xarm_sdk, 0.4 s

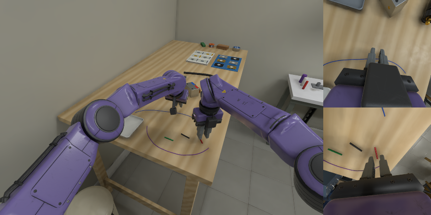R 621 6 42, 0 0 -100, 47 -88 0, 18. L 787 140 48, 54 -4 -84, -7 -100 -1, 14. Camera 133 25 532, 76 23 -61, 30 -96 0
right.set_servo_cartesian([621.0, 6.4, 42.1, -179.8, 0.0, 28.1])
right.set_gripper_position(163)
left.set_servo_cartesian([786.7, 140.1, 48.0, -179.6, -32.9, -4.4])
left.set_gripper_position(128)

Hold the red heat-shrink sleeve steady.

right.set_servo_cartesian([619.8, 7.4, 13.3, -179.9, -0.1, 28.1])
left.set_servo_cartesian([786.8, 140.1, 47.9, -179.7, -32.9, -4.4])
